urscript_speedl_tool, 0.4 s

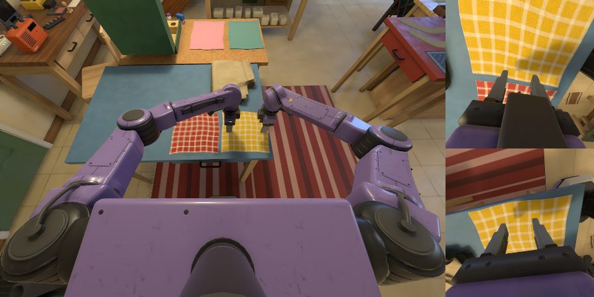R 206 647 413, 0 100 0, -1 0 -100, 52. L 32 646 415, 0 100 0, -1 0 -100, 50. Base. Head 0 66. Camera 1485, 0 91 41, 100 0 0

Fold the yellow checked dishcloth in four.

speedl(in_tool([-0.003, 0.002, 0.043, 0.00, 0.00, 0.00]), a=5) # right
rq_move(114) # right
speedl(in_tool([0.000, 0.001, 0.043, 0.00, 0.00, 0.00]), a=5) # left
rq_move(119) # left
set_base([0.000, 0.000, 0.000])
set_head([0.00, 0.00])
